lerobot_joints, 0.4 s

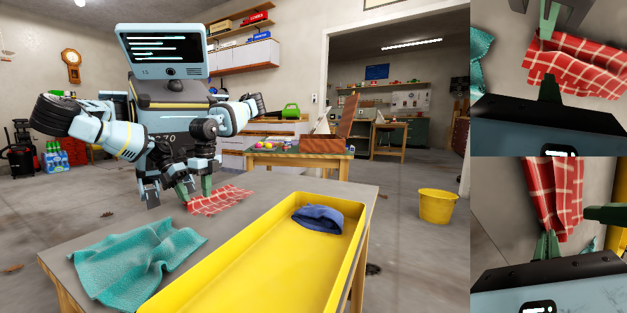R joints 126 34 -121 132 29 -67 8, 459 -95 18, 57 21 -79, 74 28 61, 2. L joints 129 1 -107 77 99 -75 -86, 525 -47 55, -1 0 -100, -35 93 0, 0. Torso joints 296. Base. Camera 1165 -348 302, -83 54 -18, 55 84 -2
{"right_j1.pos": 125.6, "right_j2.pos": 34.2, "right_j3.pos": -121.2, "right_j4.pos": 132.5, "right_j5.pos": 28.5, "right_j6.pos": -67.2, "right_j7.pos": 7.7, "right_grip.pos": 2, "left_j1.pos": 128.9, "left_j2.pos": 1.2, "left_j3.pos": -107.0, "left_j4.pos": 76.9, "left_j5.pos": 99.1, "left_j6.pos": -74.9, "left_j7.pos": -85.5, "left_grip.pos": 0, "t1.pos": 296.0, "forward.pos": 0.0, "left.pos": 0.0, "turn_left.pos": 0.0}

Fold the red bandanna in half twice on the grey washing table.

{"right_j1.pos": 125.5, "right_j2.pos": 34.2, "right_j3.pos": -121.3, "right_j4.pos": 132.5, "right_j5.pos": 28.4, "right_j6.pos": -67.2, "right_j7.pos": 7.7, "right_grip.pos": 0, "left_j1.pos": 127.4, "left_j2.pos": -2.1, "left_j3.pos": -107.1, "left_j4.pos": 72.8, "left_j5.pos": 98.7, "left_j6.pos": -74.6, "left_j7.pos": -89.9, "left_grip.pos": 0, "t1.pos": 296.4, "forward.pos": 0.0, "left.pos": 0.1, "turn_left.pos": 0.0}
